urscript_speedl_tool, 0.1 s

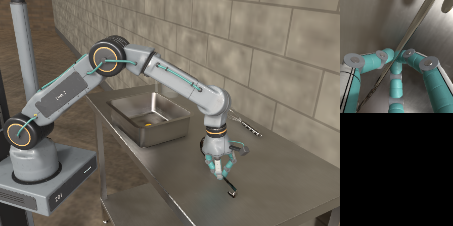R 170 568 819, 16 99 1, -94 16 -31, 0, tips 0 -12 145, 4 2 145, -5 2 145. Camera 604, 1 40 92, 100 -2 0

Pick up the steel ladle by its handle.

speedl(in_tool([-0.019, -0.077, -0.160, 0.01, -0.02, -0.20]), a=5)
rq_move(182)
set_thumb([0.000, 0.000, 0.000])
set_index([0.000, 0.000, 0.000])
set_middle([0.000, 0.000, 0.000])
